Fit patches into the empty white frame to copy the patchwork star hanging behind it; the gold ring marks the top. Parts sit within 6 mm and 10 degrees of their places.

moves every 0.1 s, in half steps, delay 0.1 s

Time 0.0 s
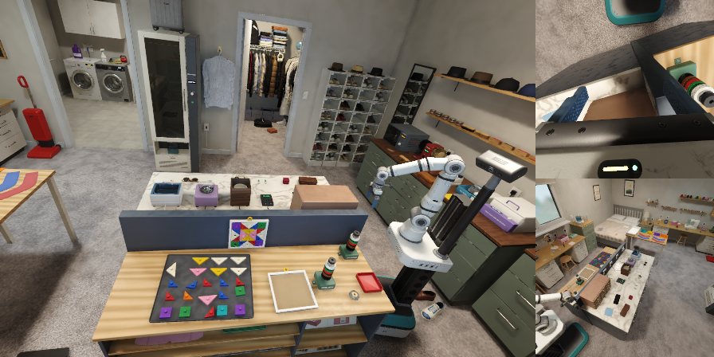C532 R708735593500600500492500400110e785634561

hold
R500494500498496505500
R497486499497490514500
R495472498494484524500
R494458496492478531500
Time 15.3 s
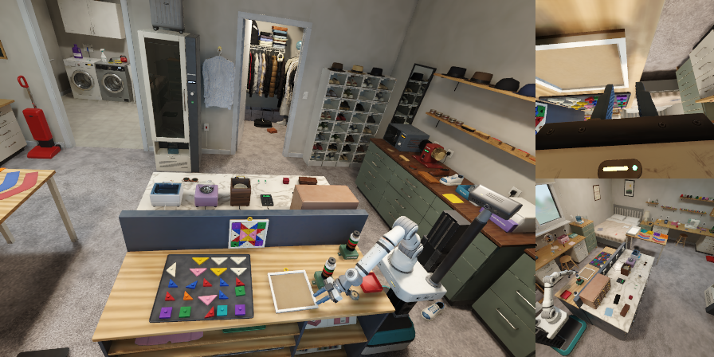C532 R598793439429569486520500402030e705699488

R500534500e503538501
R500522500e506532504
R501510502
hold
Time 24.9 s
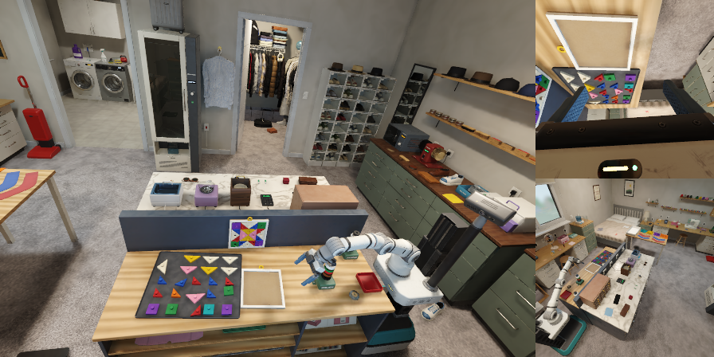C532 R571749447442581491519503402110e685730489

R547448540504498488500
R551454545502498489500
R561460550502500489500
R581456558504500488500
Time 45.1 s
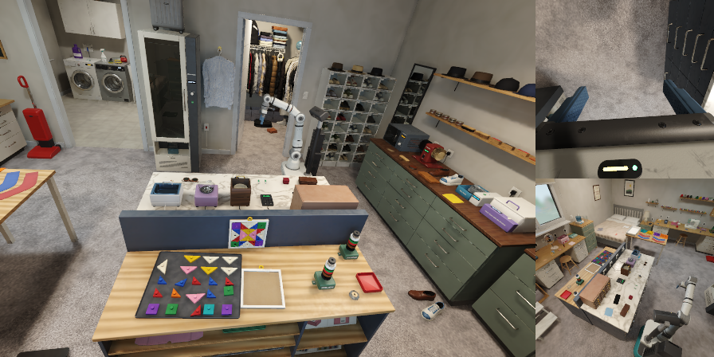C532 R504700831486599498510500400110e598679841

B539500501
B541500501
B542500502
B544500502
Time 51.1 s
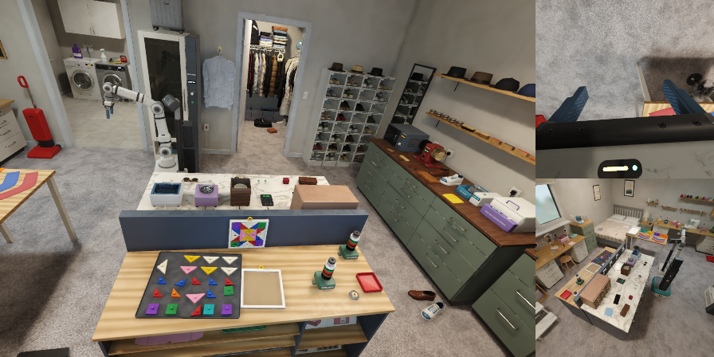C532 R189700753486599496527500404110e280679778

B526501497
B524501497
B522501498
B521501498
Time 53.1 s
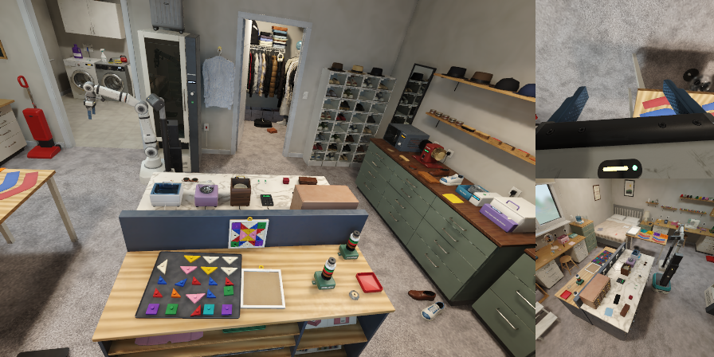C532 R162700737486599495533500406110e251679768

R500500500 B539502548
B544503553
B547503560
B550504565
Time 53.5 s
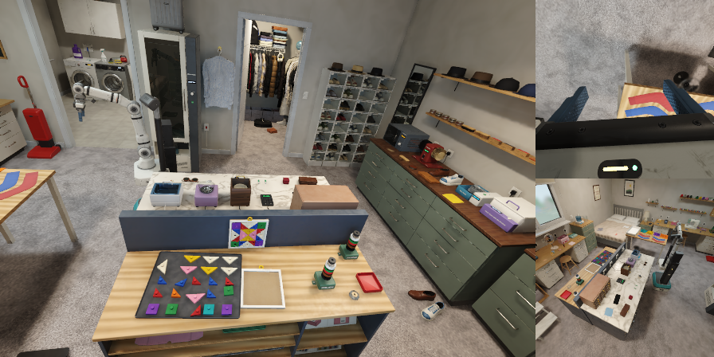C532 R153700719487599494543500410110e237679760

R501500497 B552505569
B555506573
B557506575
B559507576
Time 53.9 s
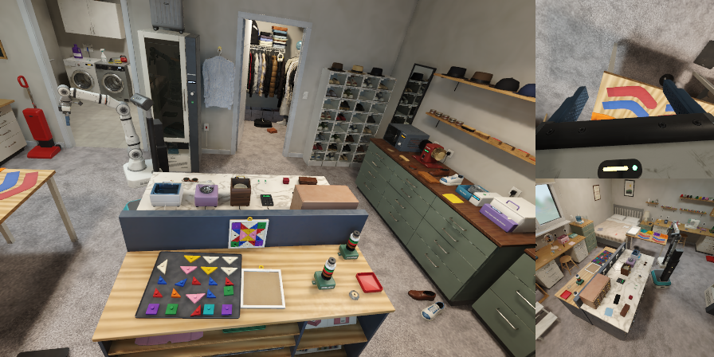C532 R144700691488599492557500418110e221679746

B560508578
B561509579
B561510577
B562512574
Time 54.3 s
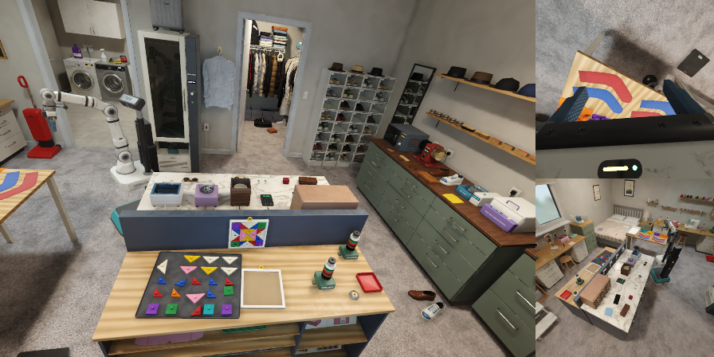C532 R141700659490599490572500431110e205679728

B561512571
B559513570
B558514565
B557515561
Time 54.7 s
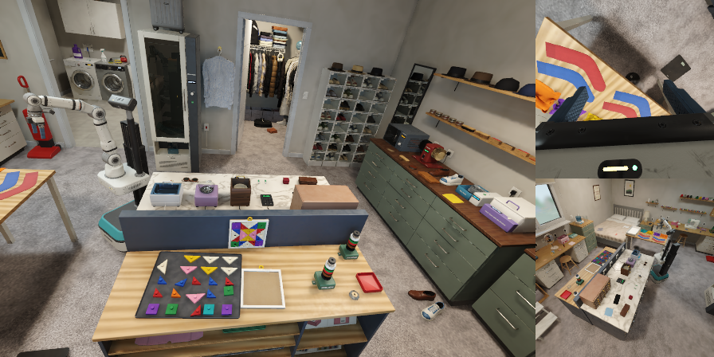C532 R143700626492599488585500447110e193679706

B554516558
B551516554
B547517549
R500500500 B542517543
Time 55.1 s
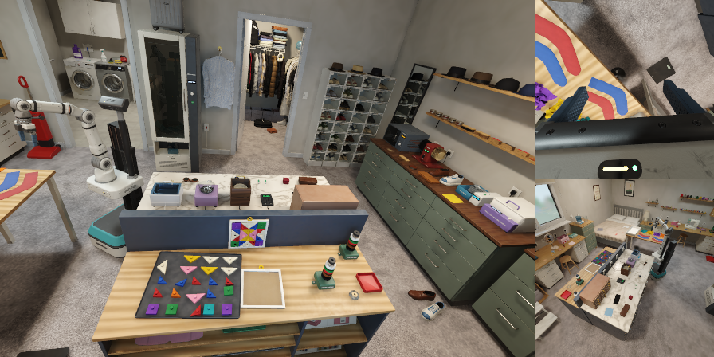C532 R151700598495599487592500462110e186679686

B537517537
B533518531
B527518525
B521519520
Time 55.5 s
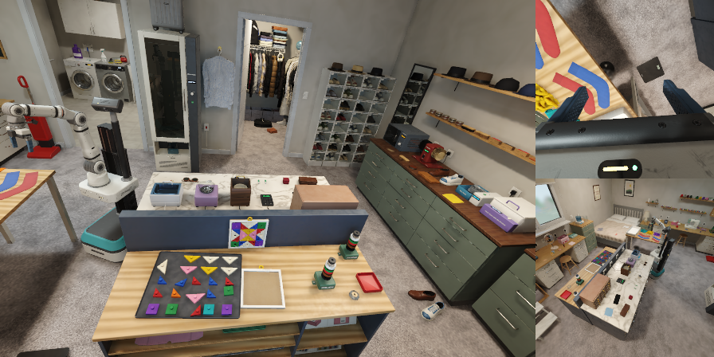C532 R158700578496599486596500474110e182679669

B516519512
R499500503 B511520505
B505520498
hold
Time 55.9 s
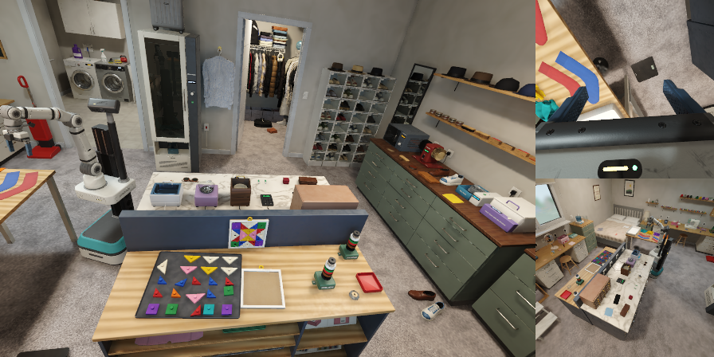C532 R163700569497599486598500480110e181679661

hold
hold
hold
hold
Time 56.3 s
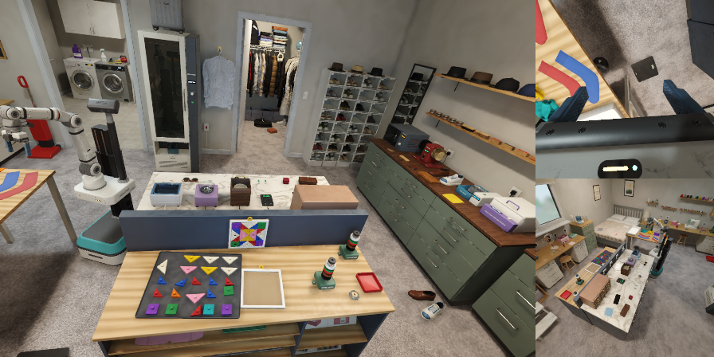C532 R163700568497599486598500480110e181679661

hold
hold
B500500500
B503500502
B507500507
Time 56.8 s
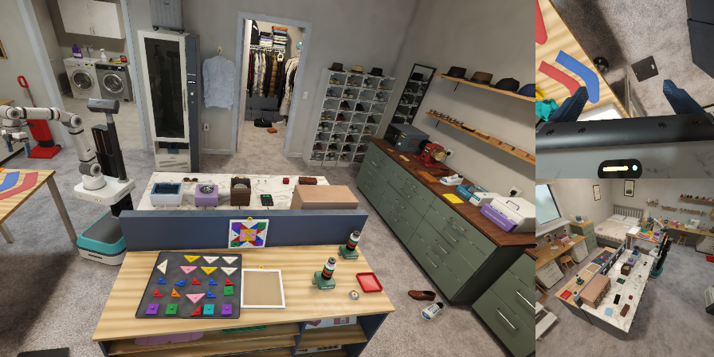C532 R162700568497599486598500479110e181679660

B512500514
B519501519
B525501524
B532501528
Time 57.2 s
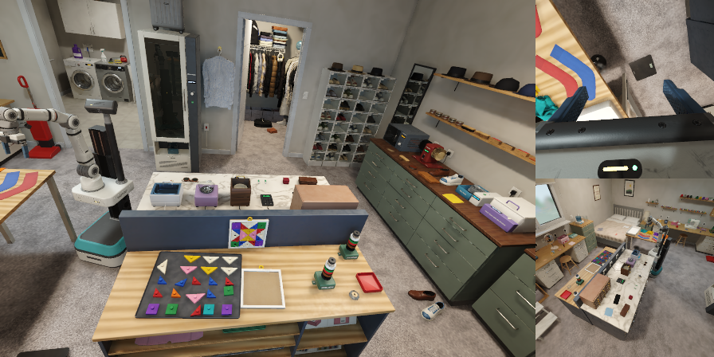C532 R165700561498599486599500483110e181679655

R502500499 B538501530
B544501532
B548501537
B552501542
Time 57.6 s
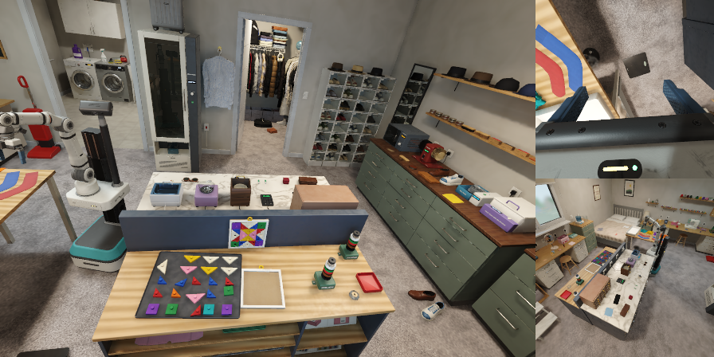C532 R173700544499599486600500491110e181679640

B554502545
B557502548
B558503550
B559503551
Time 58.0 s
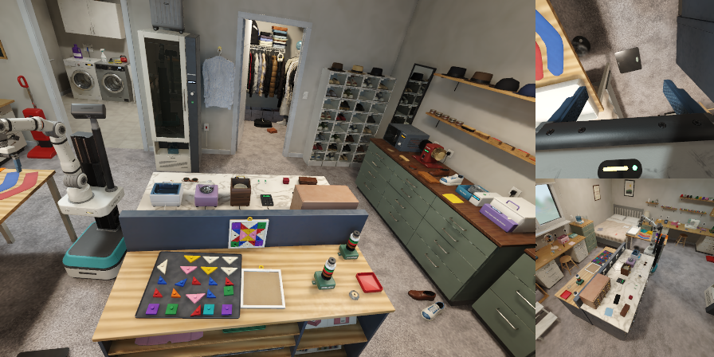C532 R185700521500599485600500502110e182679618

B558504551
B558505549
B556505546
B554505542
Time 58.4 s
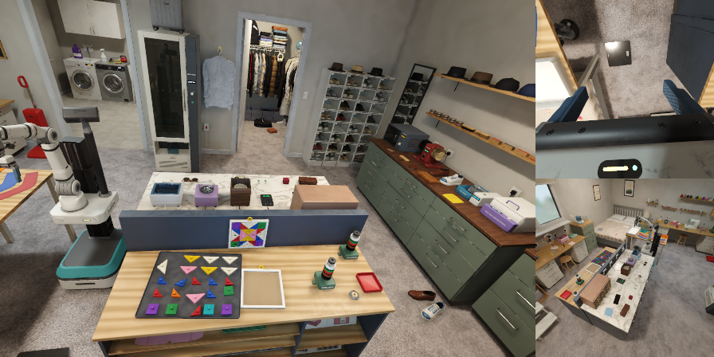C532 R202700498502599486599500515110e186679594

B551506538
B547506534
B542506528
B537506521
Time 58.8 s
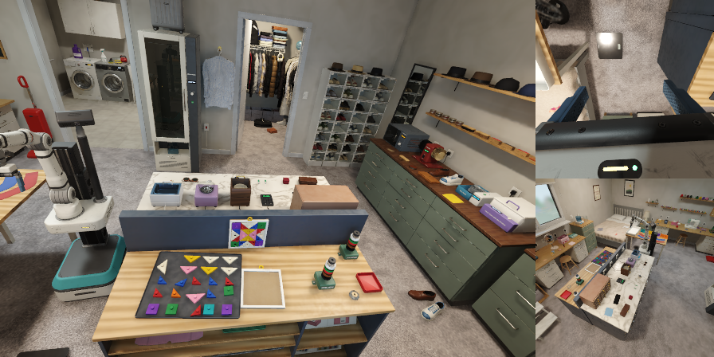C532 R220700481504599486596500527110e193679574

B532507516
R498500501 B527507512
B521507508
B515508503
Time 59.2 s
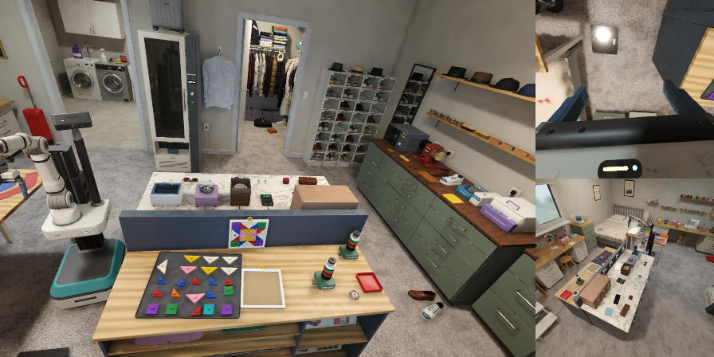C532 R230700471505599487594500533110e198679561

B509508500
B504508500
B501508502
B501508506
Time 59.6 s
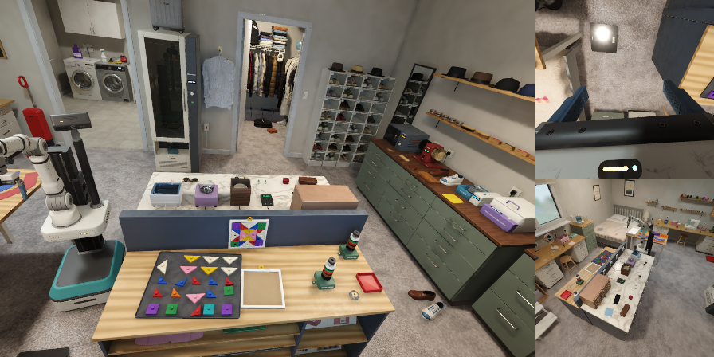C532 R232700469505599487594500534110e199679557

B501508512
B502508519
B502508527
R503498501 B503509532
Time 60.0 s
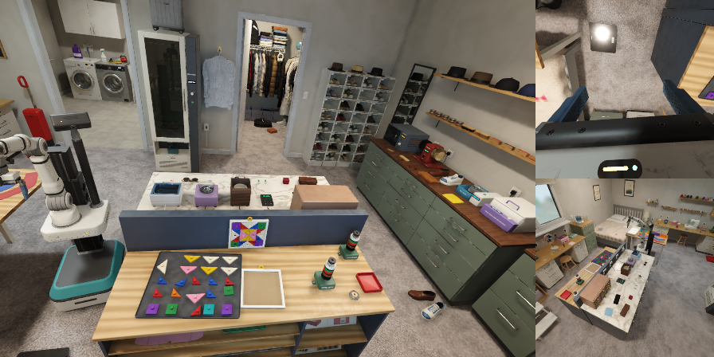C532 R233700470505599487593500536110e199679557

R502500499 B503509537
B504509541
B504509545
B505509550
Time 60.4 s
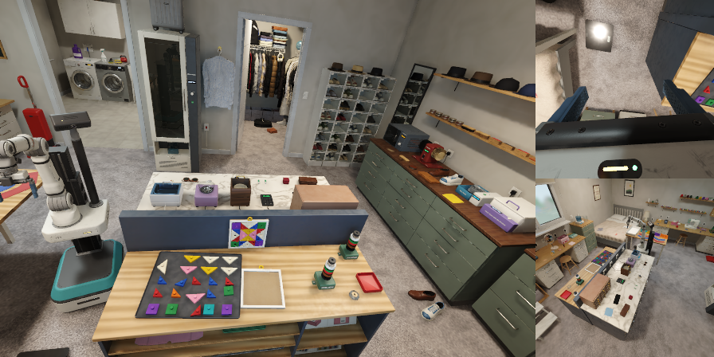C532 R242700472506599487591500542110e201679557

B505509554
B505510557
R501500502 B505510562
B506510567
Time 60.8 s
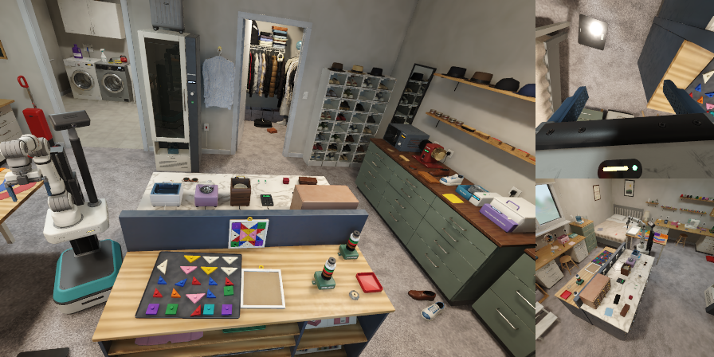C532 R254700477508599488585500553110e204679557

B506511572
B507511576
B508511579
B509512582
